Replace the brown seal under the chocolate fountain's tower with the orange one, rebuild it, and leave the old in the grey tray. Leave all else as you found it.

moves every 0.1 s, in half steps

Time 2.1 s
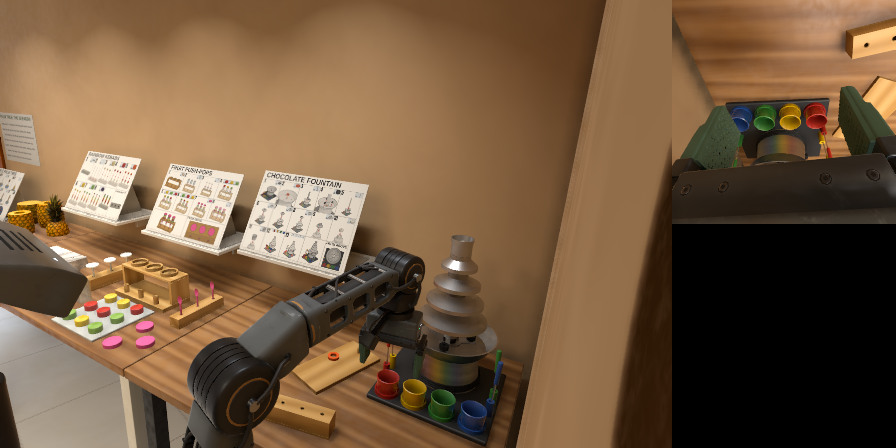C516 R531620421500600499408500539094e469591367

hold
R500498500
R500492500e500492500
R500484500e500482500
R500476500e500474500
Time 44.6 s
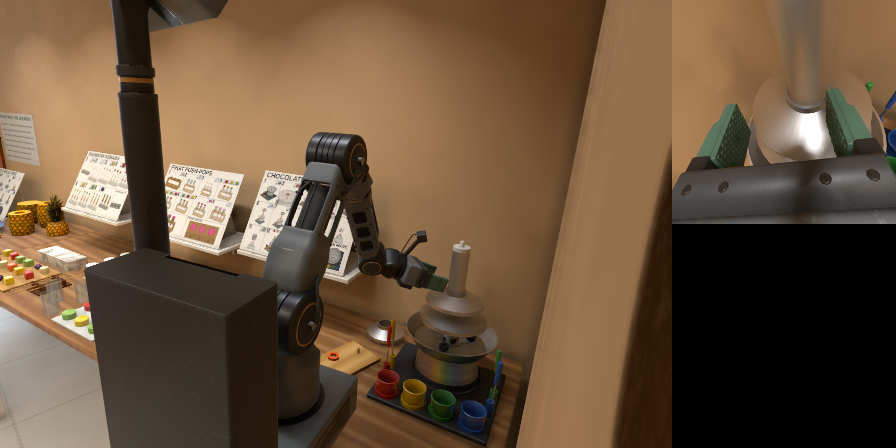C516 R574609499594533511512500401073e502525449

R538506475499512502500
R525508494
R509504499
hold
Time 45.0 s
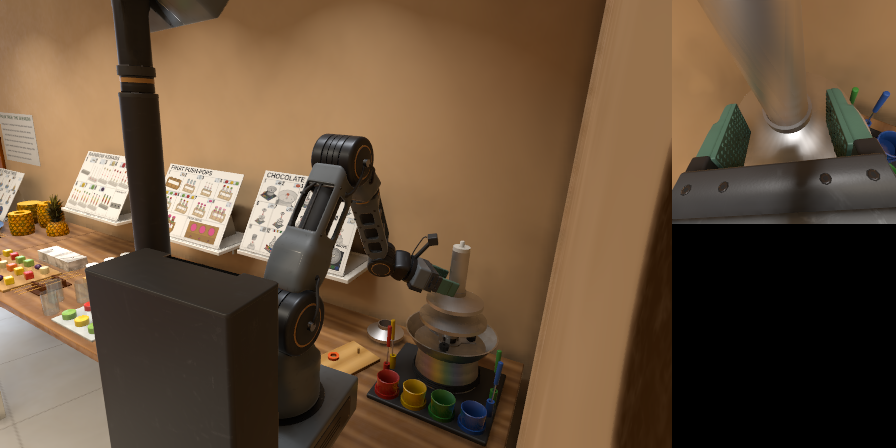C516 R579610496594534506507500400073e504526449

R500500500
R504502501
R515506501
R527510501
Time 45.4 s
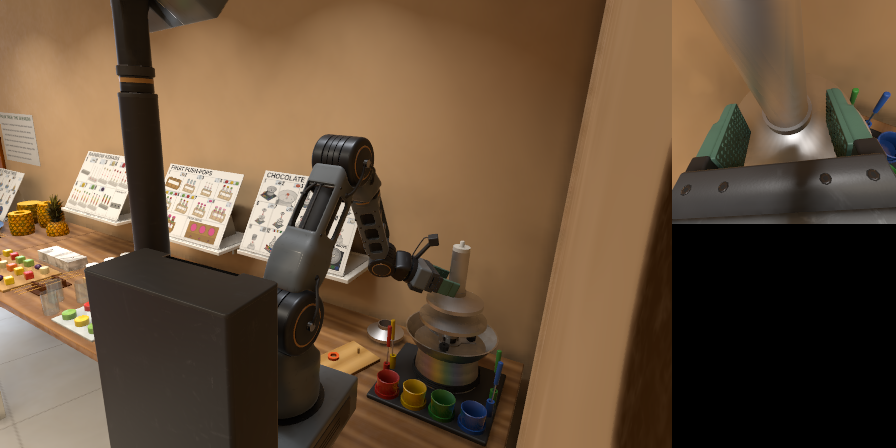C516 R580610496594534506507500400073e505526450

R533512503
R529510502
R516506501
R506502500
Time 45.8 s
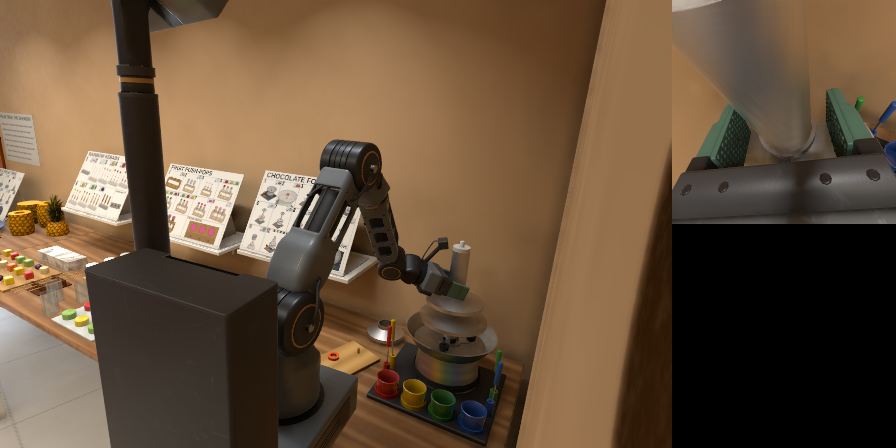C516 R586612496594534506507500400073e509528451

hold
R500498500501500503471
hold
R500500500500500500500
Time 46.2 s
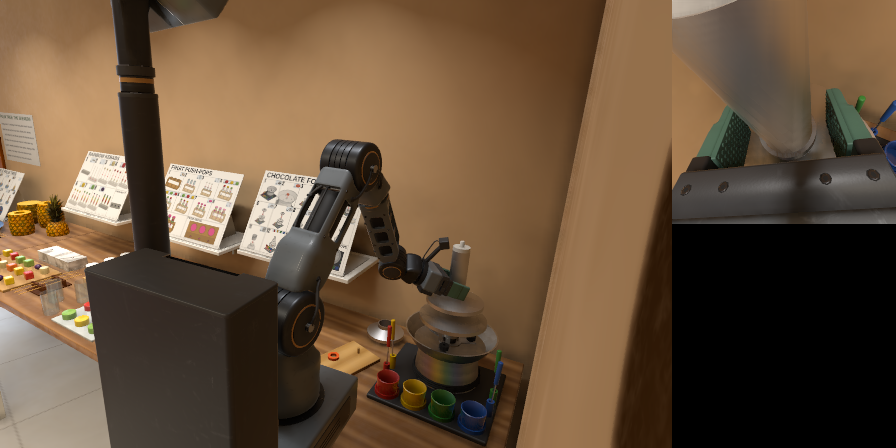C516 R586612496593535507507500400068e509528451

hold
hold
hold
hold
hold
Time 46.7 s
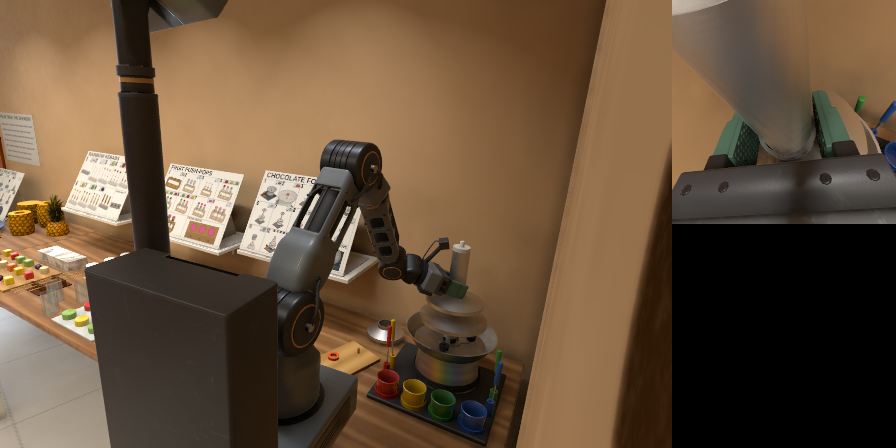C516 R586612496594534507507500400051e509528451

R500478500500500500490
R500454500
R498428499
R498412499
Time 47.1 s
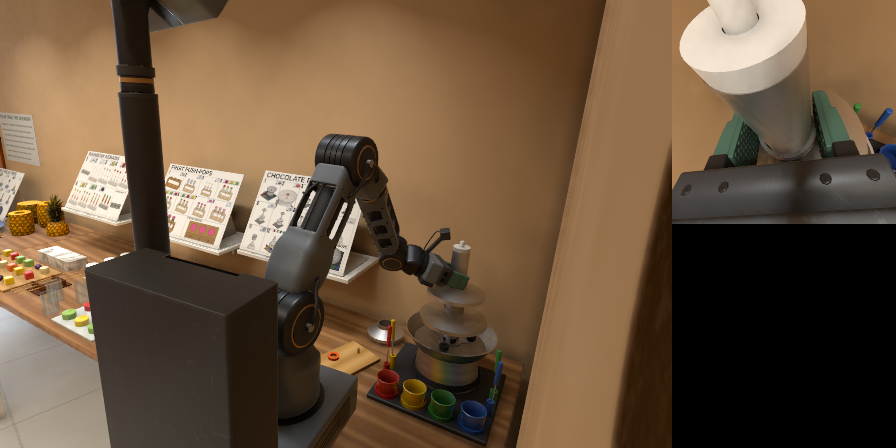C516 R586606496594535506507500400051e505524447

R500402500
R500400500
R500400500
R500400500
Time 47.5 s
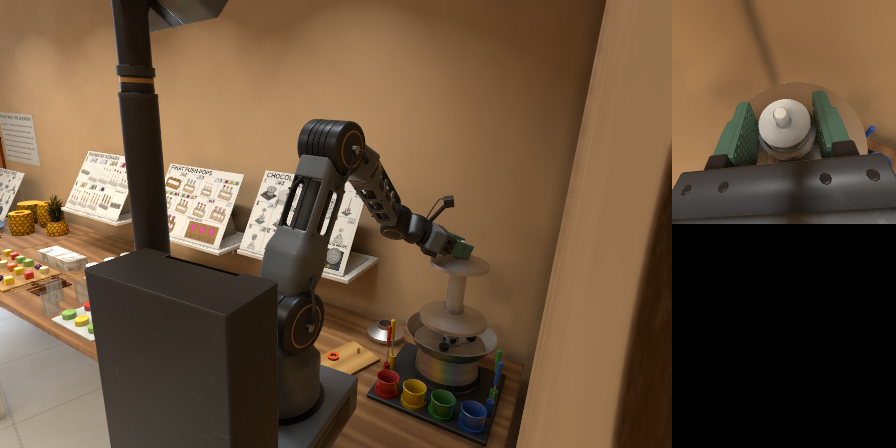C516 R586583496594535506507500400051e498518437

R500404500
R501412498
R505432493501504498500
R510456482501510496500
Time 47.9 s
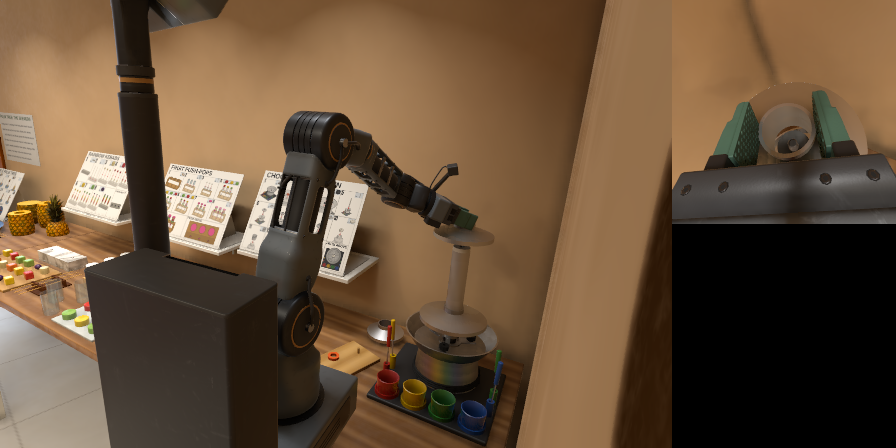C516 R586565496594534506506500400051e493515430

R518480462502518494500
R524500436502528494500
R530514409503538499500
R529528392504544501500
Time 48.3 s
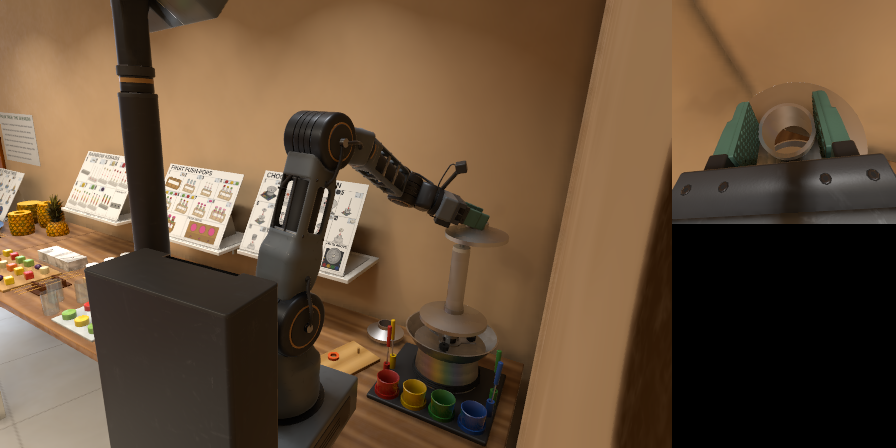C516 R591563483594532488487502401051e494515429

R520552395501546504500
R507580407496544505500
R495602428497538503500
R485614444497532501500
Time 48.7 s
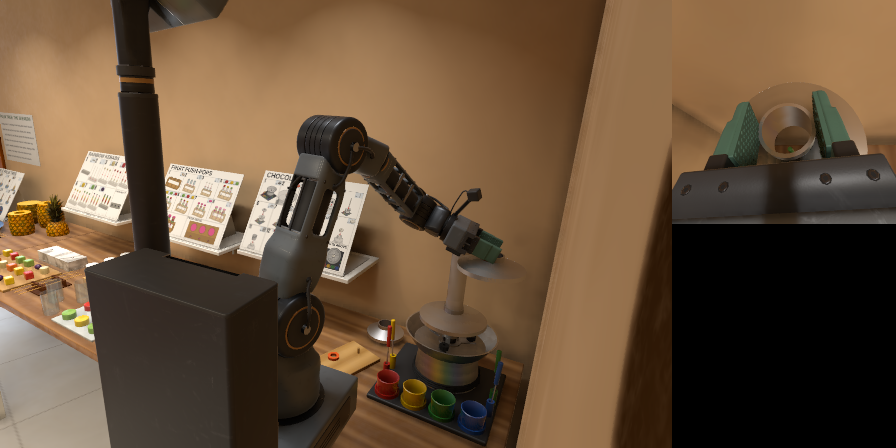C516 R593579463585534460457501410051e500517432

R475616455499526502500
R468616459500520500500
R462612457501516498500
R459610454500514500500
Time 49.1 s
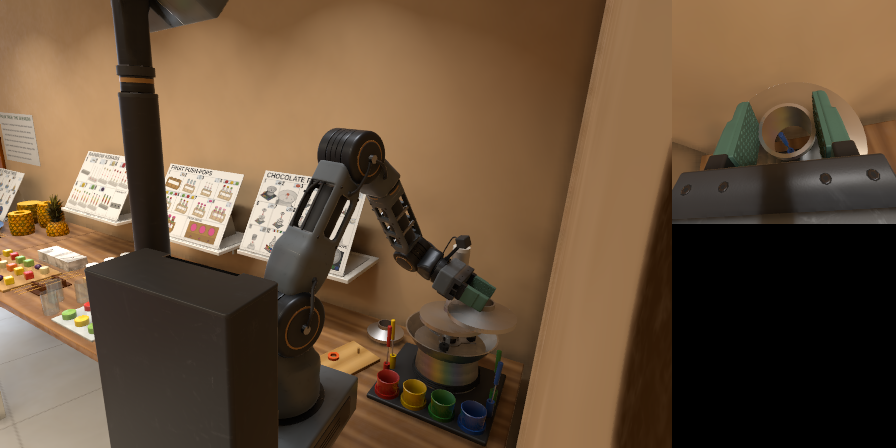C516 R587603454578533447443501418051e509523441

R454606448500514500500
R451602445502514501500
R449598440501516503500
R447596433499520504500
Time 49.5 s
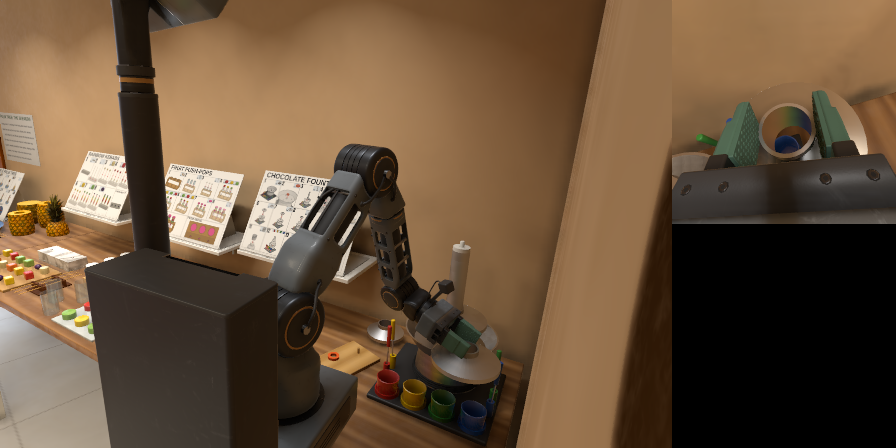C516 R577625442572534439435501424051e517531448

R451594428499522502500
R456592425499524502500
R462590426499524502500
R469590432500524500500
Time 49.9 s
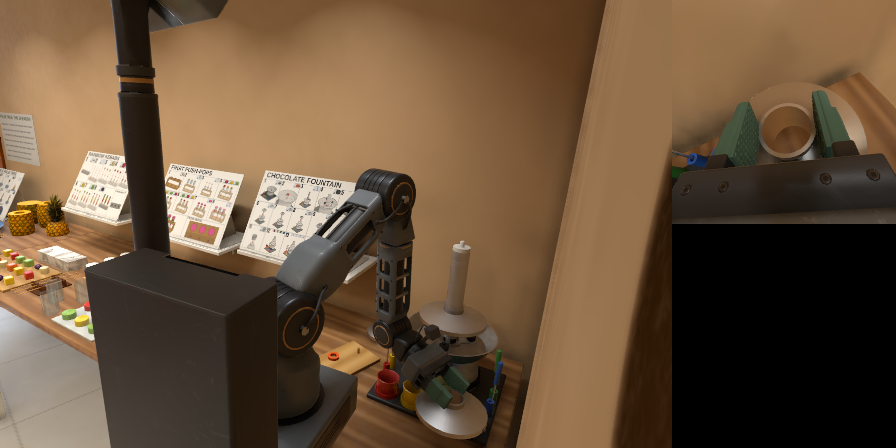C516 R567645426560534428423500436051e528545454

R477586450502518501500
R485578469502512501500
R493564485500506500500
R498548495
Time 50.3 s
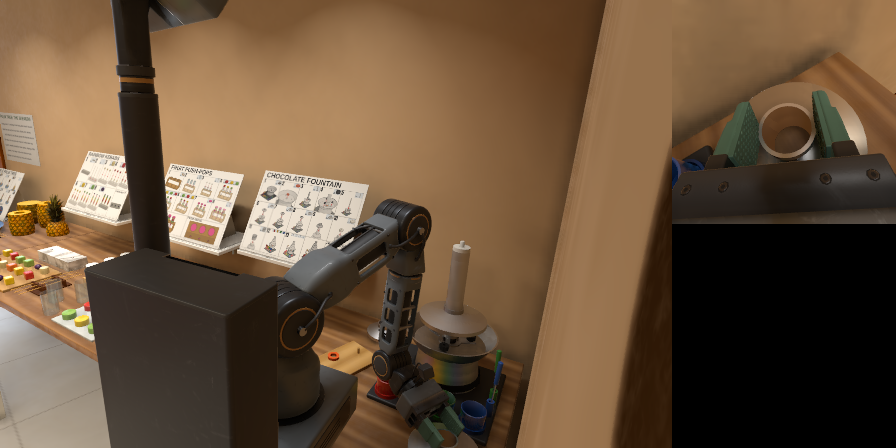C516 R564662418552534422417500444051e537561457

R500526500
hold
hold
hold
R499502502
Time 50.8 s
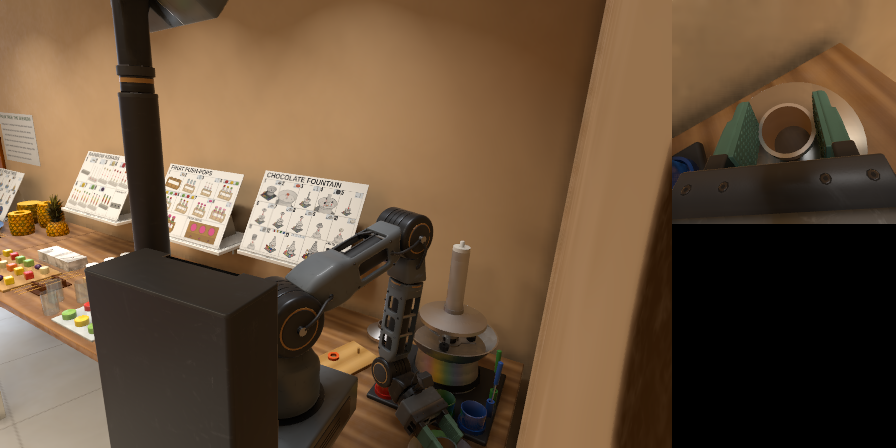C516 R564665418552534422417500444051e538564457

R499506502
R500508500
R500510500
R500510500
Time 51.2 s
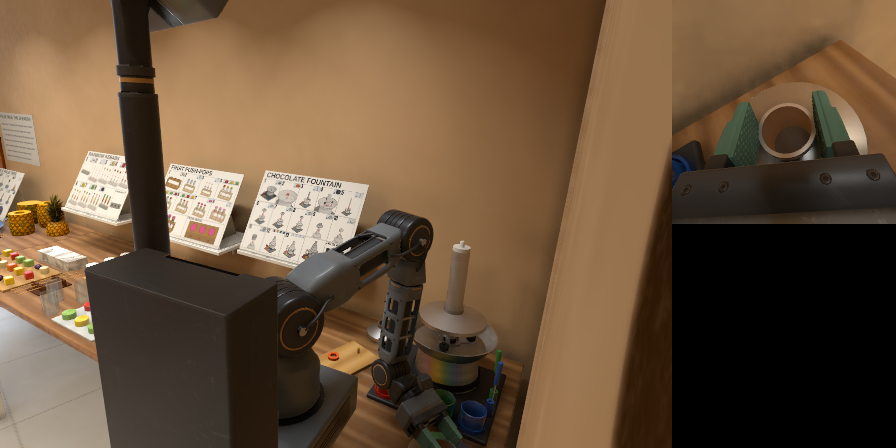C516 R564667418552534422417500444051e539565458

R500500500
hold
hold
hold
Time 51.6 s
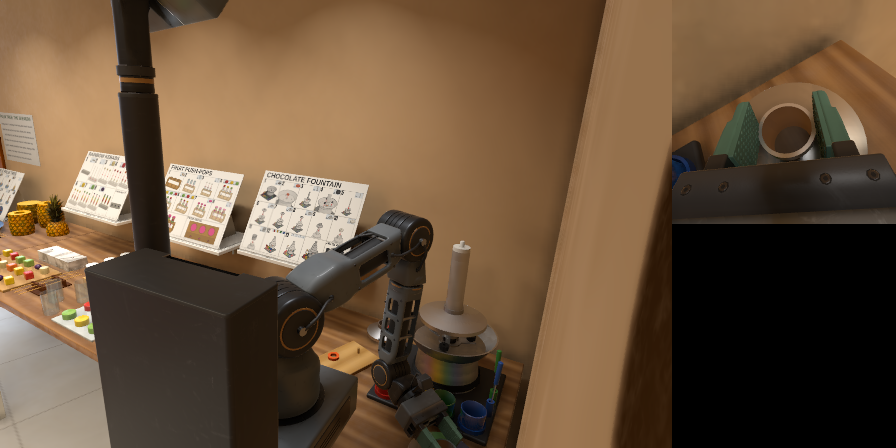C516 R564667418553534422417500444051e539565458

hold
hold
R500500500500500500522
hold
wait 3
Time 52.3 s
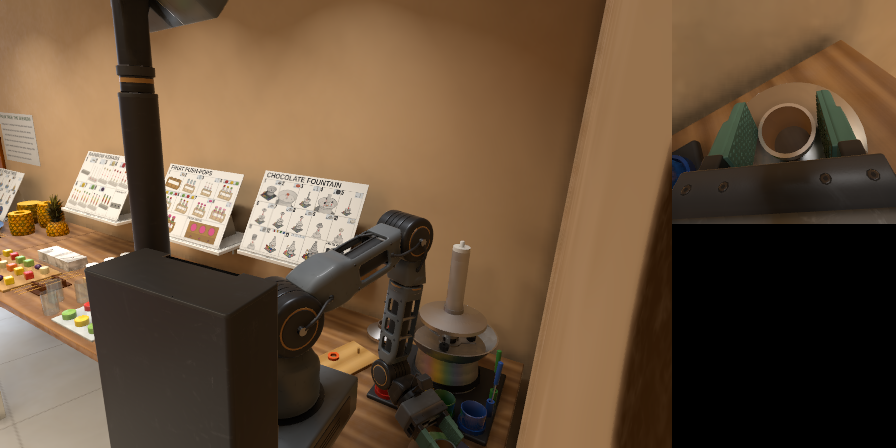C516 R564667418553534422417500444062e539566458

hold
hold
hold
R497478508
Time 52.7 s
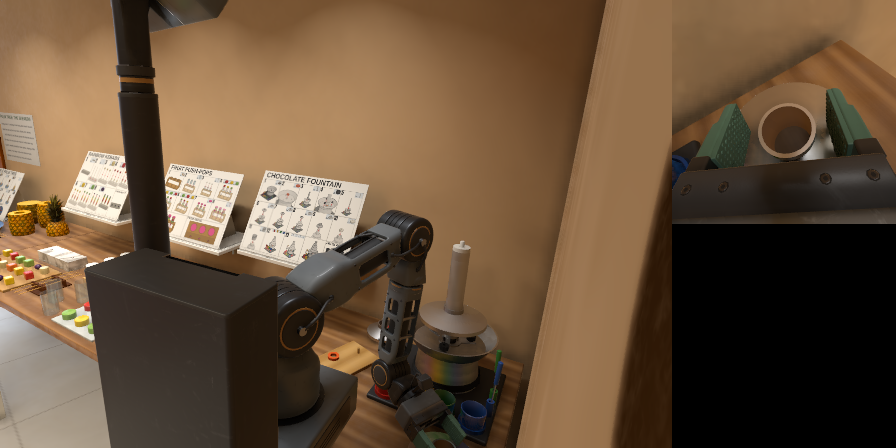C516 R564667418553534422417500444073e539565458

R496454518502494501500
R510432537503474499500
R527422556504454495500
R542416574507442492500
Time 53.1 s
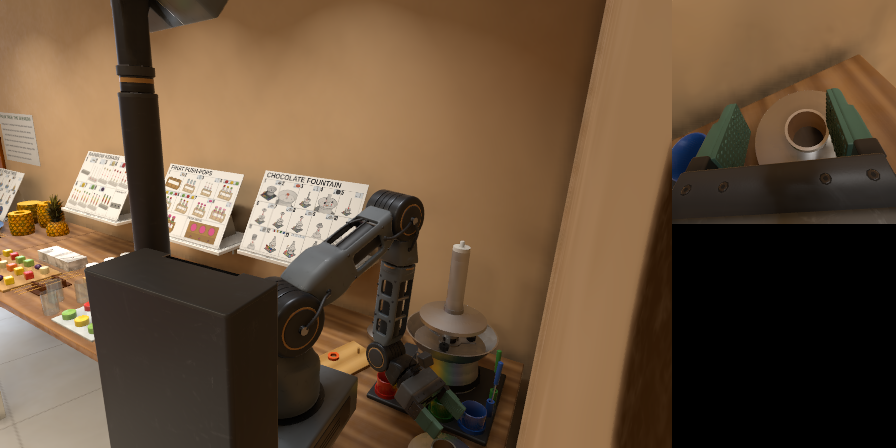C516 R566654426566535433428502430073e532552457

R549416585507438492500
R550414594509438493500
R546414599510438491500
R537416606510442491500
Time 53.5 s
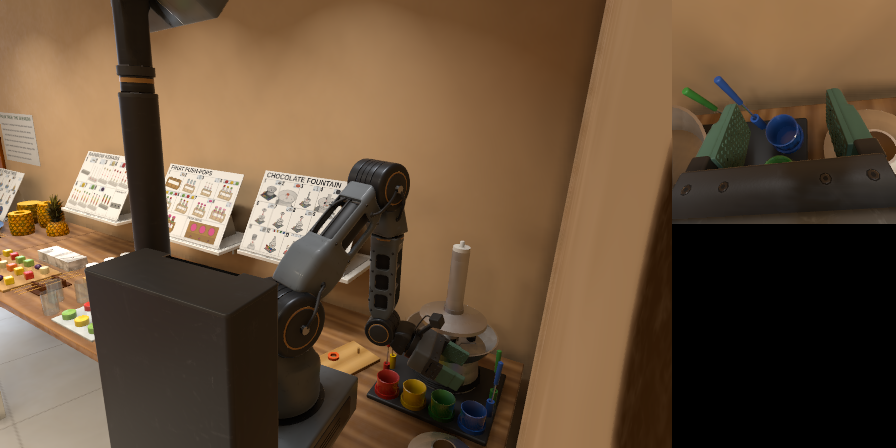C516 R576636445590533472467511406073e522536450

R525422612506444494500
R502440621501450498500
R482462625494458500500
R474478631487470502500
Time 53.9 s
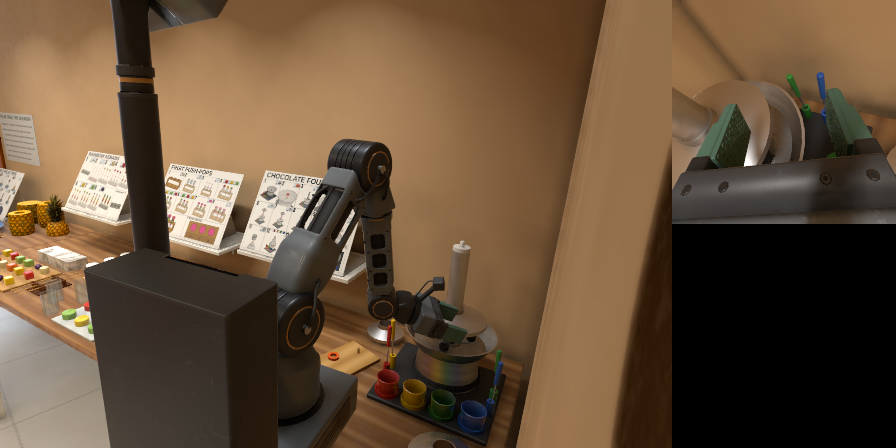C516 R577623470595532506502512401073e512527447

R476486625485482501500
R489492606486494504500
R503498582488504504500
R521504550
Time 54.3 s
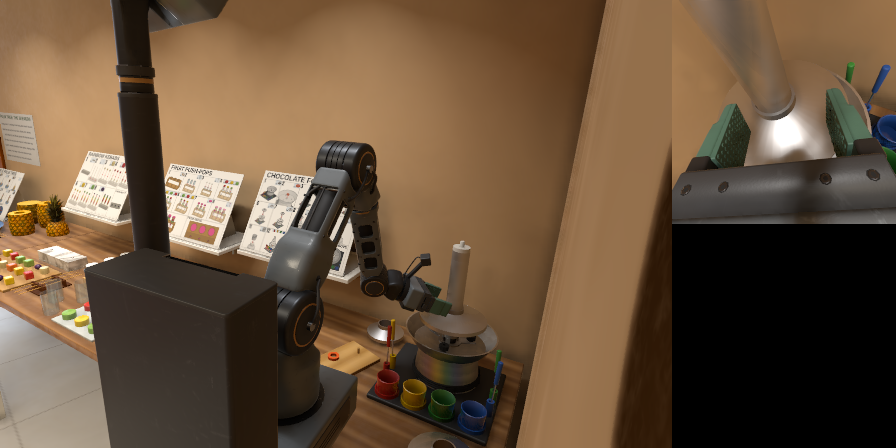C516 R575621493594534508508502400073e507530454

R531510521496502501500
R524508504
hold
hold
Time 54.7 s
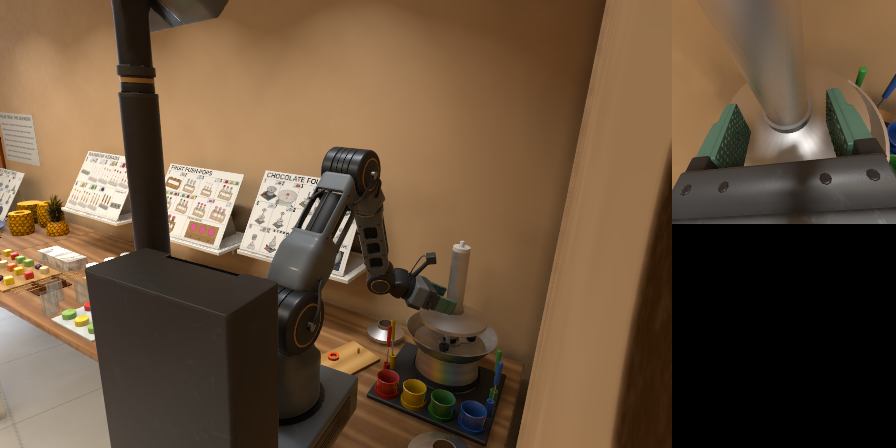C516 R579622496594534506507500400073e509532457

hold
R515504501
R529510502
R535512504
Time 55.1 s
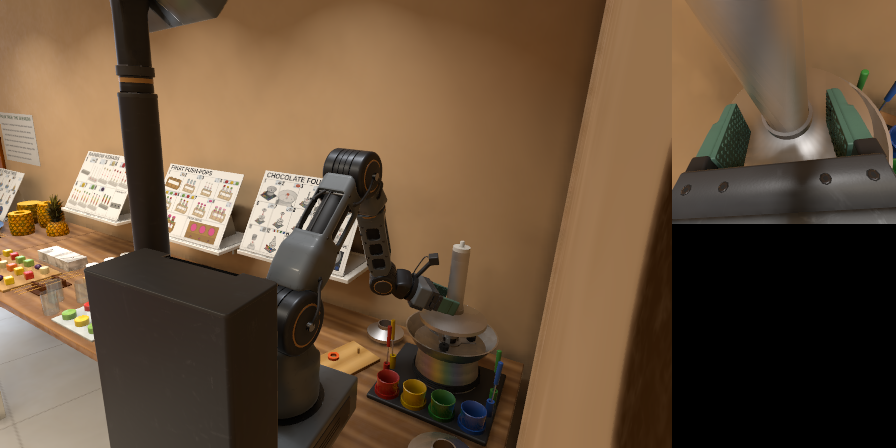C516 R582623496594534506507500400073e511534457

R529510502
R516506501
hold
hold
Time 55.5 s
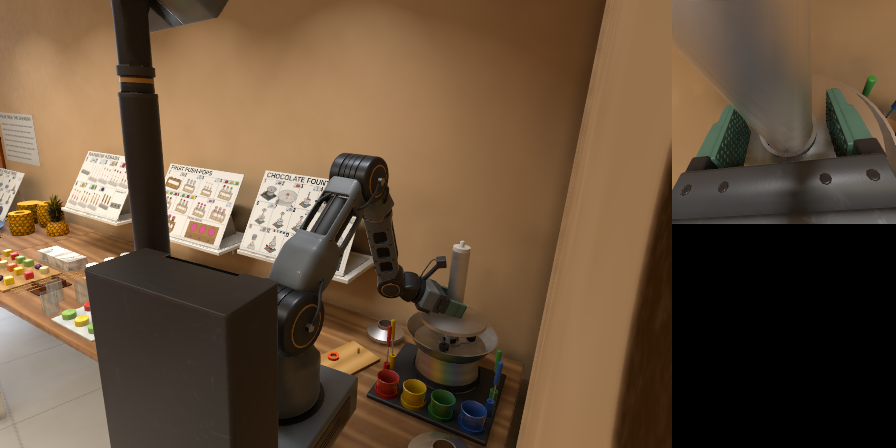C516 R586625497594535506507500400073e513535457

R500498500500500500471
hold
hold
hold
hold
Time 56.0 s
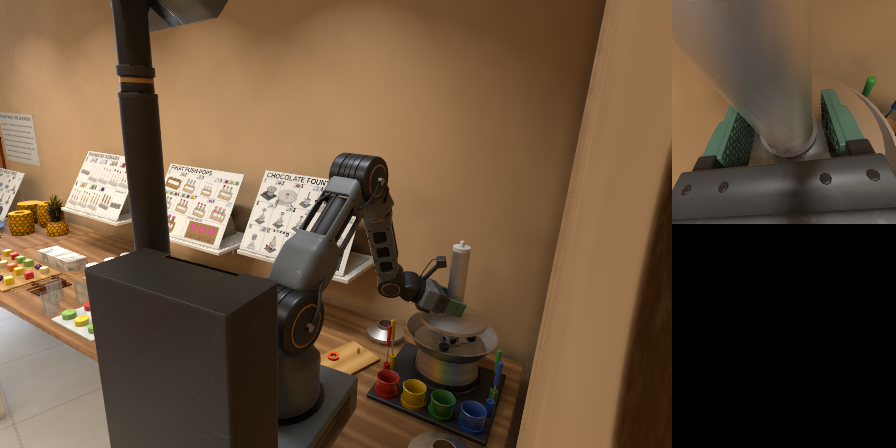C516 R586625497594535506507500400065e513535457

hold
hold
hold
hold
R500500500500500500490
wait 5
R500478500
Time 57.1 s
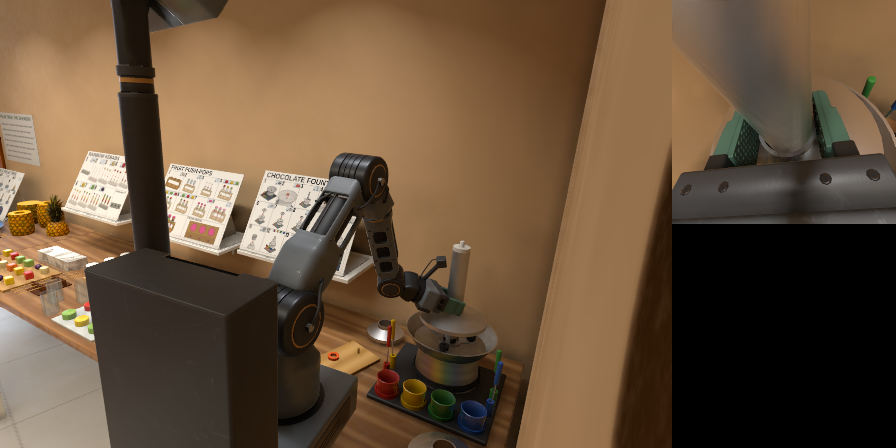C516 R586625496594534506507500400051e513535457

R500452500
R500424500
R500410500
R500400500
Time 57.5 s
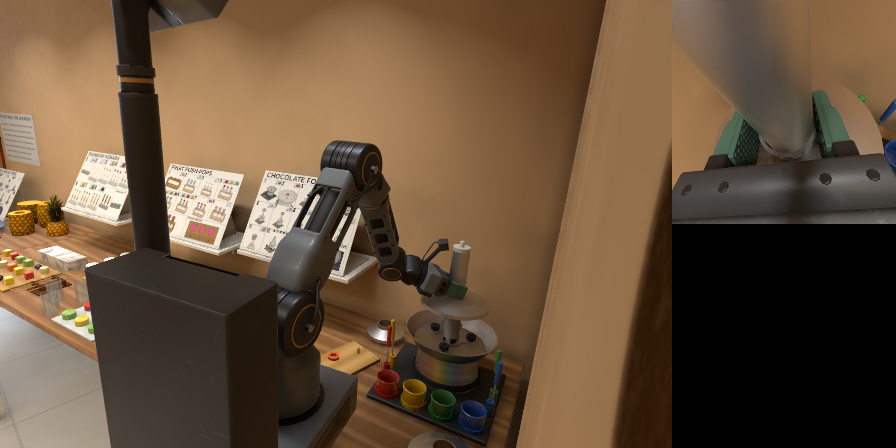C516 R586611496594535506507500400051e508527450

R500398500
R500398500
R500396500
R500398500
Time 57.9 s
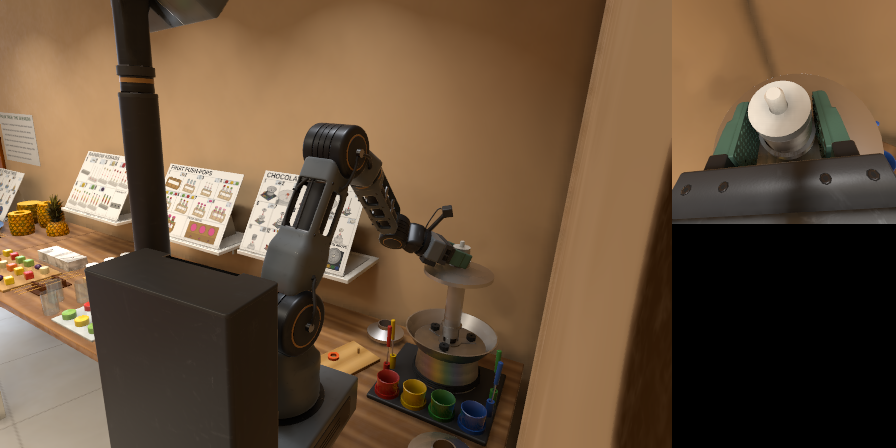C516 R586589496594535506507500400051e500519439

R500398500
R500402500
R499406502
R492428506
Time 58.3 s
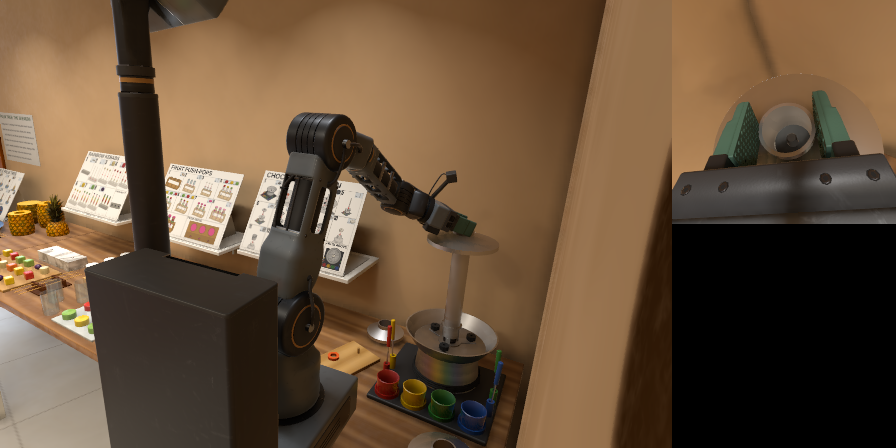C516 R586568496594535506507500400051e494515431

R480454510501500498500
R457478521
R435496530501498498500
R412512541501496498500
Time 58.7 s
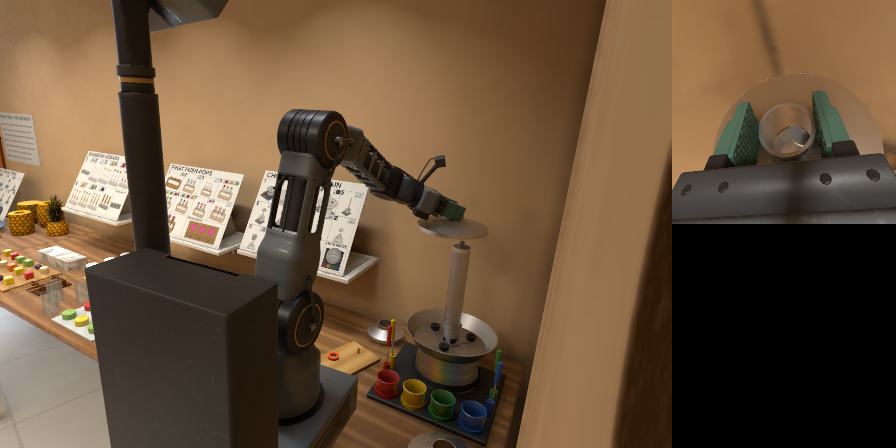C516 R577562500594534507507500400051e490514429

R396524544501494498500
R390542542500496500500
R391558534499500502500
R396572525499500504500
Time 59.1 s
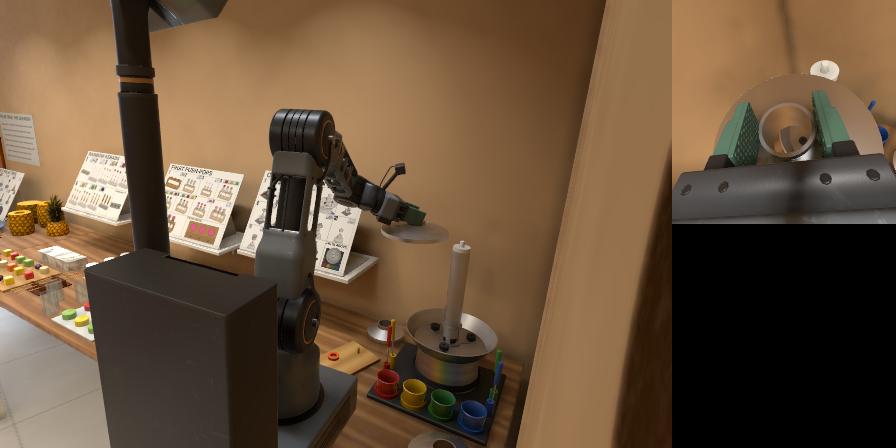C516 R554570509594533509510500400051e486514432

R399578518
R398578513497502501500
R395572510496502501500
R387552509496498501500
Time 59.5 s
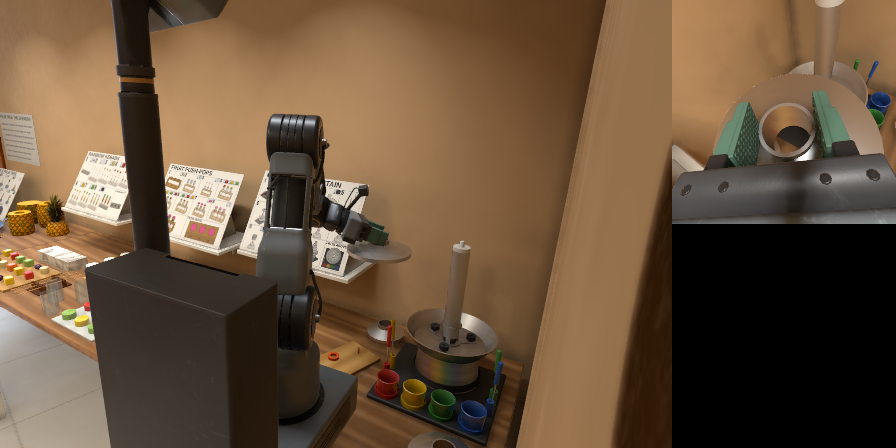C516 R532586512594534508509498400051e482517441

R378530511497494503500
R378514517496492505500
R383510521495490507500
R396522513488490511500
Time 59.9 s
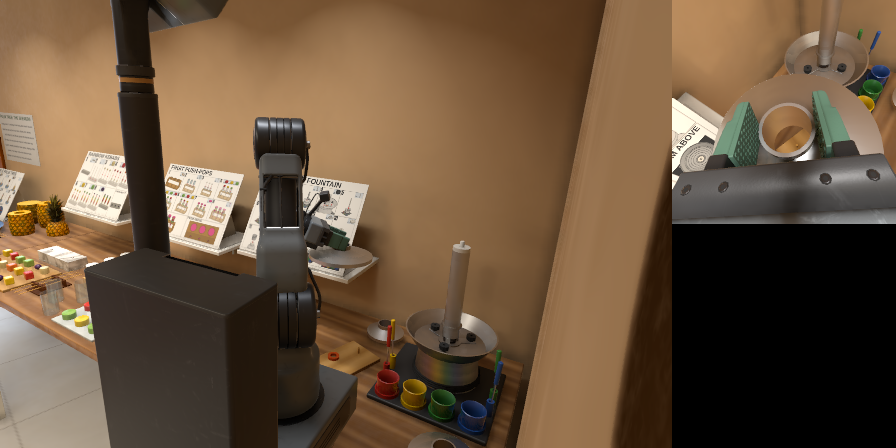C516 R507590515592537512515496401051e474519444

R408542504482488515500
R415568513485482514500
R417586526494474511500
R416594534505466504500
